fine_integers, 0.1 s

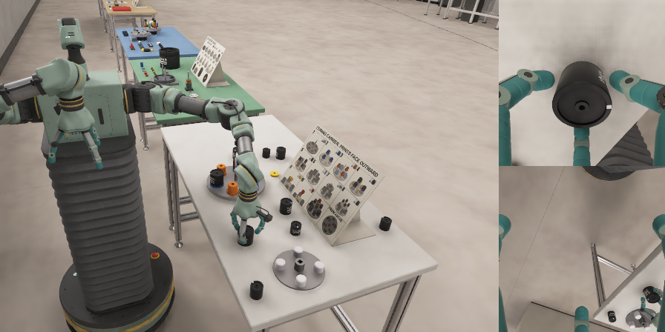R 383 -10 321, 0 0 -100, 0 100 0, 142, tips 0 -82 147, 71 41 147, -71 41 147. L 560 449 40, 0 1 -100, 82 -57 -1, 62, tips 0 39 146, 34 -20 146, -33 -19 146. Base. Camera 1415 73 866, -78 34 -52, 37 93 5
38337,-982,32082,-44,-31380,11,14210,0,-8183,14668,7075,4075,14673,-7075,4075,14673,56047,44928,3952,-27786,-14514,-11,6160,0,3935,14633,3390,-1961,14628,-3274,-1907,14608,0,0,0

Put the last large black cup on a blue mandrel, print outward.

38308,-989,32094,-40,-31381,12,14210,0,-8180,14669,7073,4070,14675,-7073,4070,14675,56013,44932,3518,-27789,-14516,-32,5479,0,3534,14633,2989,-1761,14628,-2974,-1707,14608,12,3,-1
